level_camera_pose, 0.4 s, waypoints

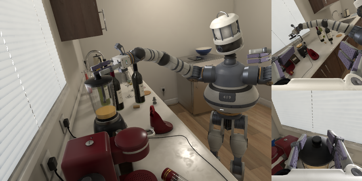R -183 160 730, -78 12 -62, -62 -1 78, 60. L 486 202 790, -89 7 45, 43 43 79, 120. Camera 1451, -5 35 94, 99 15 0
R454540433422512438438499578060 L621551447411507545543543579120

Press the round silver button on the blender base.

R468542444423521440438498578044 L622551448
